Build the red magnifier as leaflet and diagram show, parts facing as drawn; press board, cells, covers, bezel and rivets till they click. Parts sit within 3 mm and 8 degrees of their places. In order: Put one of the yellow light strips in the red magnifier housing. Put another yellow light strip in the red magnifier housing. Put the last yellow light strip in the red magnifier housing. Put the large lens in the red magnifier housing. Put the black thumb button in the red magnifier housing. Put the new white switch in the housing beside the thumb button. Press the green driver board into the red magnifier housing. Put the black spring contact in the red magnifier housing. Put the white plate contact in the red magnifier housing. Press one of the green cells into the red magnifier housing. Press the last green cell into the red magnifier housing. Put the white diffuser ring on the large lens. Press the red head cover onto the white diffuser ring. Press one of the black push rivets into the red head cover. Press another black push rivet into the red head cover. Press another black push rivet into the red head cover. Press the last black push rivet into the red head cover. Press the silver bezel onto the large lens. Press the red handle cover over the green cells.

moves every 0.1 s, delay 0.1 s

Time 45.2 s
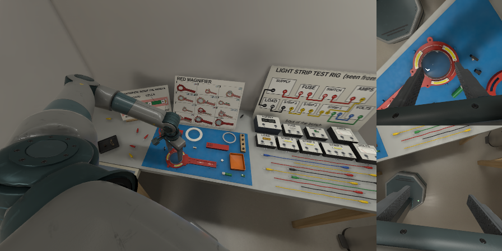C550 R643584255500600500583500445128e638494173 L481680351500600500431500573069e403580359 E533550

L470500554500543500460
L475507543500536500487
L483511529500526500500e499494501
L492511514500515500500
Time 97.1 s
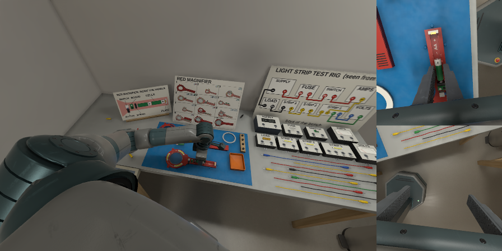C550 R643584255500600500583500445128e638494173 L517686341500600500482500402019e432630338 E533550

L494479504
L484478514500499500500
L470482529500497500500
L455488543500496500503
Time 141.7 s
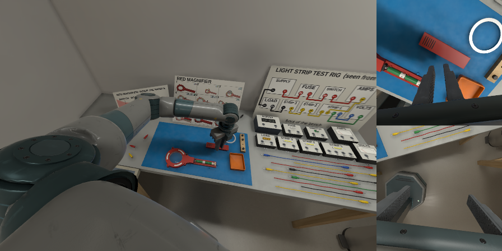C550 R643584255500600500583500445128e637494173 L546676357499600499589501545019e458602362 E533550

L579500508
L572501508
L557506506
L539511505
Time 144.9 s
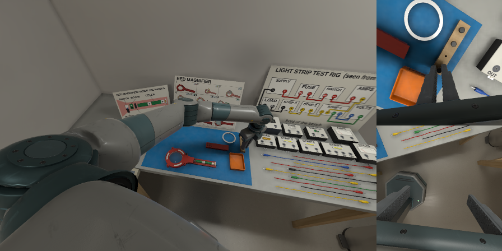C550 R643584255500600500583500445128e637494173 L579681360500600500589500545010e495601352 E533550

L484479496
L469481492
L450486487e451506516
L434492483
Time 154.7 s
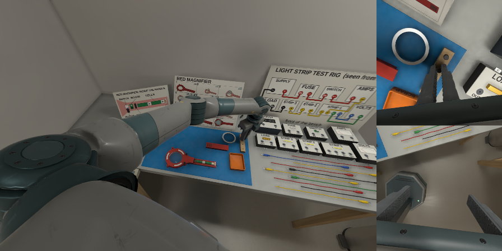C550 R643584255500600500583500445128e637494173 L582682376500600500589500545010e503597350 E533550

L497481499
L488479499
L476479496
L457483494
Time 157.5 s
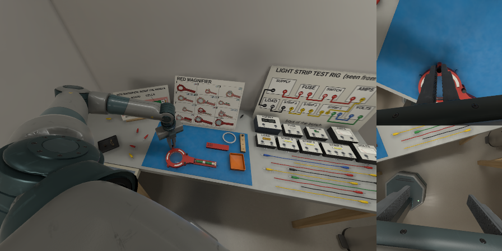C550 R643584255500600500583500445128e638494173 L477679362500600500589500545010e396587352 E533550

hold
L501499499
hold
hold
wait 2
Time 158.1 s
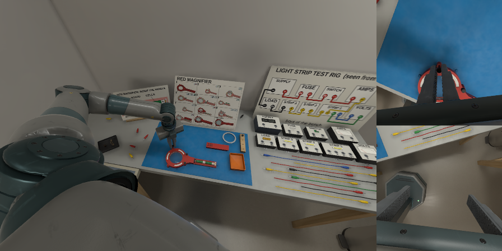C550 R643584255500600500583500445128e638494173 L478679362500600500589500545010e397587352 E533550

L500501500
L500503500
L500504500
L499504499
L499504499
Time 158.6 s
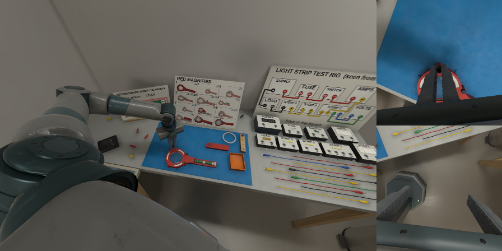C550 R643584255500600500583500445128e638494173 L478680362500600500589500545010e397587353 E533550

L499504499
hold
hold
hold
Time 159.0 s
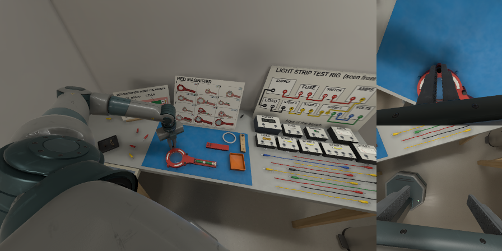C550 R643584255500600500583500445128e638494173 L478682362500600500589500545010e397588352 E533550

L500502499
L500504499
L500506499
L500507499
L500508499
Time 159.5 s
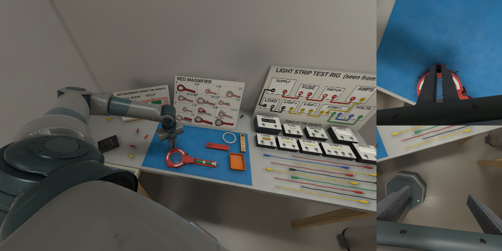C550 R643584255500600500583500445128e638494173 L478683363500600500589500545010e397588353 E533550

L500508499
L500509499
L500510499
L500507499500500500500
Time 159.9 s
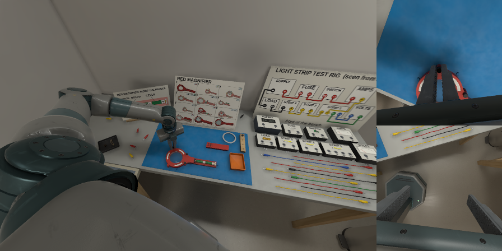C550 R643584255500600500583500445128e638494174 L478684363500600500589500545010e398589353 E533550

hold
L500503499
L500500499
L500499499
hold
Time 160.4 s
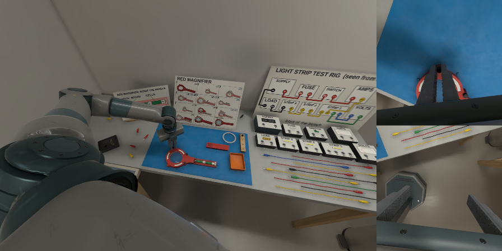C550 R643584255500600500583500445128e638494173 L478684363500600500589500545010e398589353 E533550

hold
hold
L500499499500500500510
L500499499500500500506
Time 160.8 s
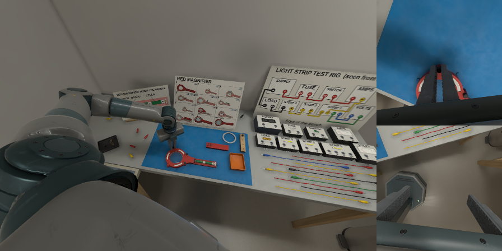C550 R643584255500600500583500445128e638494173 L478684362500600500589500545013e398589352 E533550

hold
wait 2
L499498499
L499495499
L499490499
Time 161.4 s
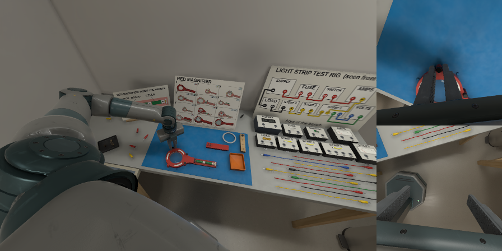C550 R643584255500600500583500445128e638494173 L478684362500600500589500545016e398589352 E533550

L503485500
L508480501
L522479504500500500503
L541481508
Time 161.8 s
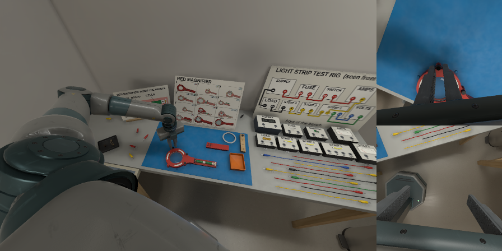C550 R643584255500600500583500445128e638494173 L479680362500600500589500545016e398588353 E533550

L559486512
L572492515
L578496516
L581498515
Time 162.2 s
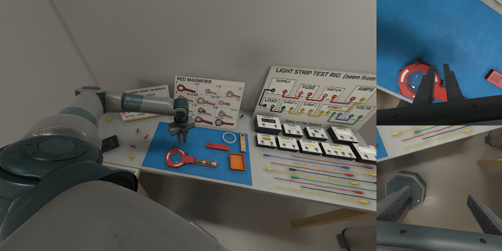C550 R643584255500600500583500445128e638494173 L495675366500600500589500545019e412592358 E533550

L581498515
L581499515
L581499516
L581499516
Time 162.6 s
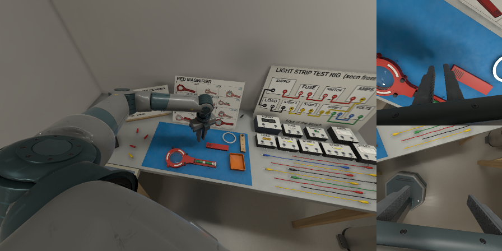C550 R643584255500600500583500445128e638494173 L521675371499600499589501545019e437598363 E533550

L581499516
L582499517
L581499517
L581499517
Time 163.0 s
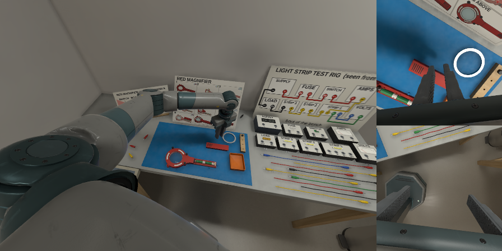C550 R643584255500600500583500445128e637494173 L548675377499600499589501545019e465598363 E533550

L575500516
L567503514
L554508511
L537513508
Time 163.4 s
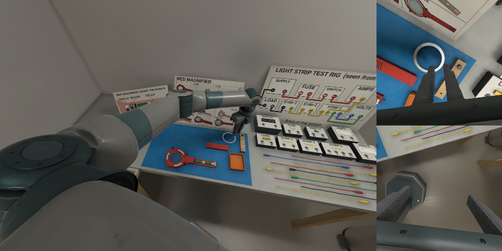C550 R643584255500600500583500445128e637494172 L574676382499600499589502545019e494595356 E533550

L520516505
hold
L501506502
hold
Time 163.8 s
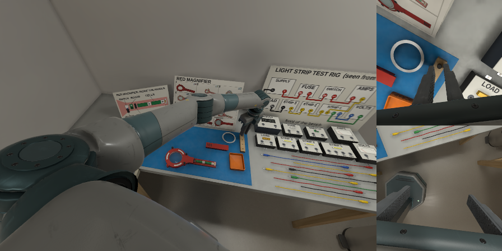C550 R642584255500600500583500445128e637494173 L584680384499600499589501545019e509593348 E533550

hold
hold
hold
hold
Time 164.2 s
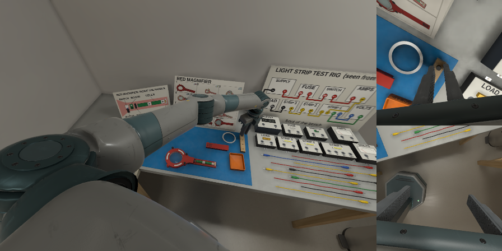C550 R643584255500600500583500445128e637494172 L584681384500600500589500545019e509593348 E533550

hold
L496498500
hold
L497498499
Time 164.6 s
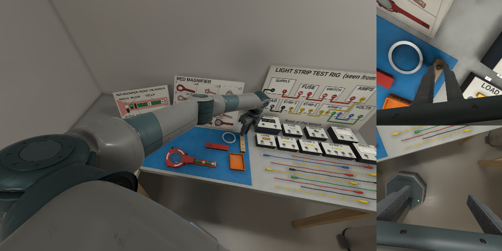C550 R643584255500600500583500445128e637494173 L584681384500600500589500545019e509593348 E533550

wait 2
L498499499
hold
L498501499
L498504499
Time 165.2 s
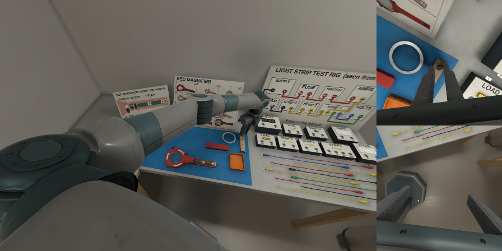C550 R643584255500600500583500445128e637494173 L584681384500600500589500545019e509593348 E533550

L498507499
L498508499
L499506499
L498504499
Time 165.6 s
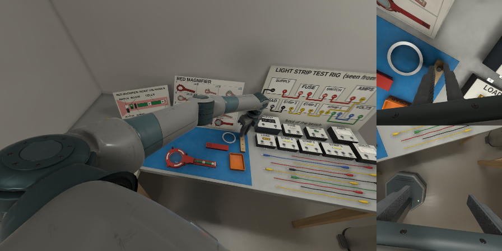C550 R643584255500600500583500445128e637494173 L584683384500600500589500545019e510594347 E533550

hold
hold
hold
L498499499500500500487
hold
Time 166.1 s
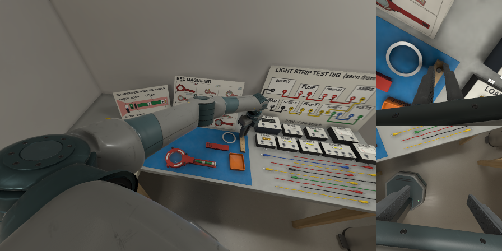C550 R643584255500600500583500445128e637494173 L584684384500600500589500545019e510594347 E533550

hold
hold
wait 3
L498496499
L498493499
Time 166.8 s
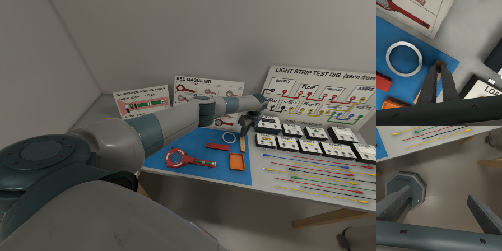C550 R643584255500600500583500445128e637494173 L584684384499600500589501545010e510594346 E533550

L498489499
L498487499
L498484499
L498481499
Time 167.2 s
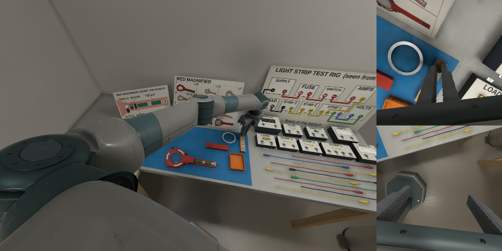C550 R643584255500600500583500445128e637494173 L584682384499600500589500545010e509593348 E533550

L490478496
L479477491
L463481484
L448487478
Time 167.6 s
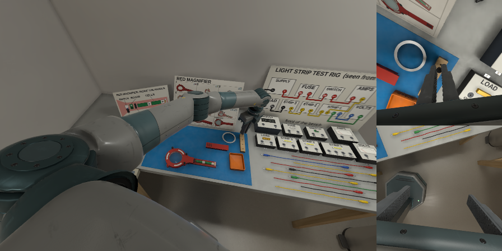C550 R643584255500600500583500445128e637494173 L583677384500600501589500545010e503592352 E533550

L437492473
L429496469e423515519
L426499467e423514514
L424500466e424513509
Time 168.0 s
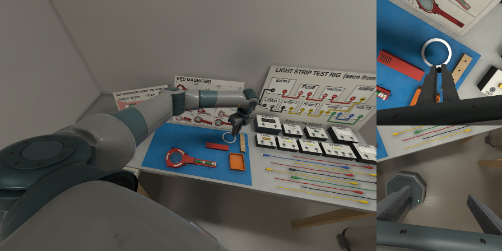C550 R643584255500600500583500445128e637494172 L564672375500600501589499545010e480595361 E533550

L424500466
L423500466
L423500467
L423500467
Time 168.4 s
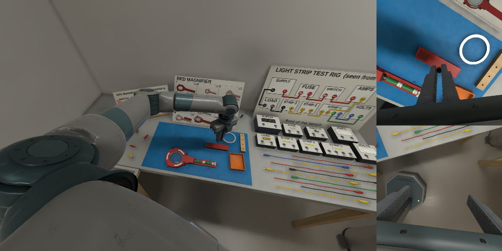C550 R643584255500600500583500445128e637494172 L543672366500600501589499545010e455599364 E533550

L423500466
L424500466
L424500466
L424500466
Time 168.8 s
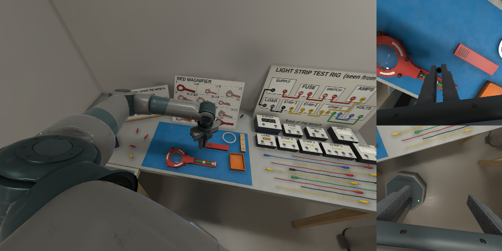C550 R643584255500600500583500445128e638494172 L516672354500600501589499545010e431598362 E533550

L424500467
L425501467
L430504469
L437509472
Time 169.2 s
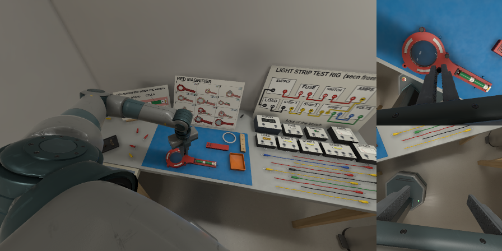C550 R643584255500600500583500445128e638494173 L491672344500600501589500545010e408593356 E533550

L452515478
L468519486500500500500
L483517492
hold
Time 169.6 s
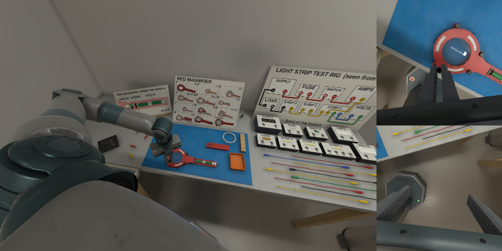C550 R643584255500600500583500445128e638494173 L474676337500600500589500545010e393589349 E533550

hold
L499501499
hold
hold
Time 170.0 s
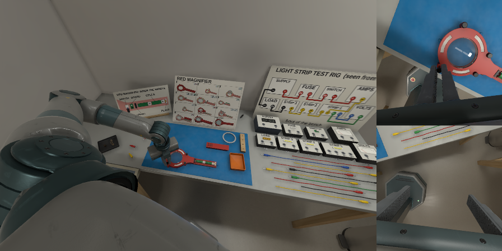C550 R643584255500600500583500445128e638494173 L472679336500600500589500545010e391589348 E533550

hold
hold
L501499499
L501500499
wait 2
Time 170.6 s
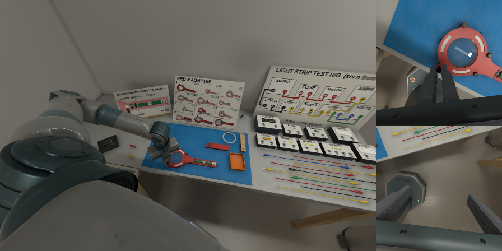C550 R643584255500600500583500445128e638494173 L473679336500600500589500545010e392589348 E533550

hold
L499501500
L499502500
L499503500
L499504500
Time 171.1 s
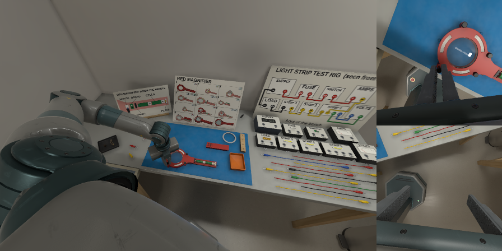C550 R643584255500600500583500445128e638494173 L473680336500600500589500545010e392589348 E533550

L499504499
L500504499
hold
hold
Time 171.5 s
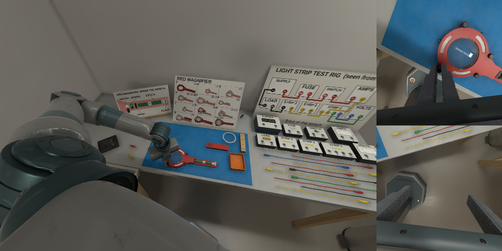C550 R643584255500600500583500445128e638494173 L473681336500600500589500545010e392590348 E533550

hold
L499502500
L499504500
L499506500
L499507500
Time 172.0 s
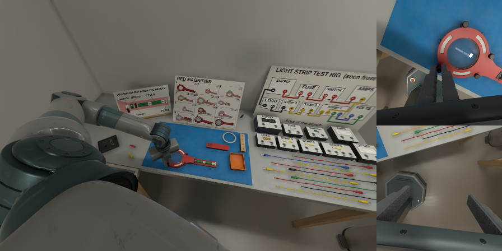C550 R643584255500600500583500445128e638494173 L473682336500600500589500545010e392590348 E533550

L499507500
L499507500
L499509500
L499510500
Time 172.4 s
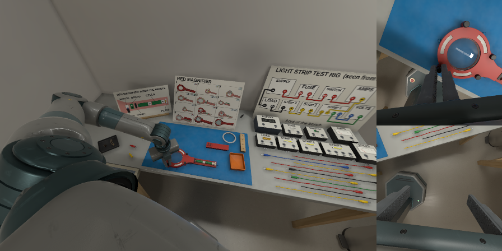C550 R643584255500600500583500445128e638494174 L473683336500600500589500545010e392591348 E533550

hold
hold
L499503500
L499500499
L499499499
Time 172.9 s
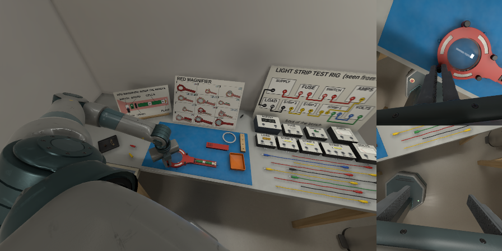C550 R643584255500600500583500445128e638494174 L473684337500600500589500545010e393592348 E533550

hold
hold
hold
hold
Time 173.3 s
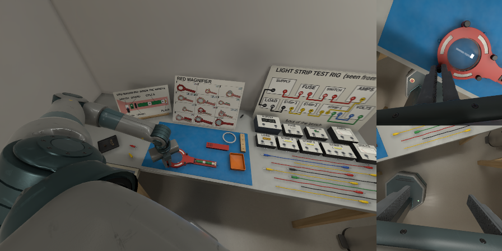C550 R643584255500600500583500445128e638494173 L473684336500600500589500545010e392591347 E533550

hold
L500499500500500500510
L500499500500500500506
hold
hold
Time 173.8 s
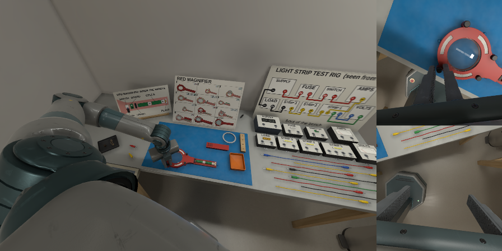C550 R643584255500600500583500445128e638494173 L473684336500600500589500545017e392591347 E533550

L499499499
hold
L499496499
L499491499
L502485500500499500500
L506480502500498500500
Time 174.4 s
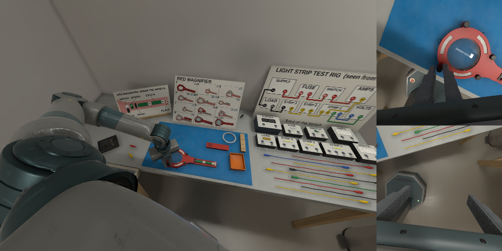C550 R643584255500600500583500445128e638494173 L473682336500600500589500545016e392591348 E533550

L517479509500495500500
L533482517500491500500
L549487524500487500540e544514521
L561493530500485500540
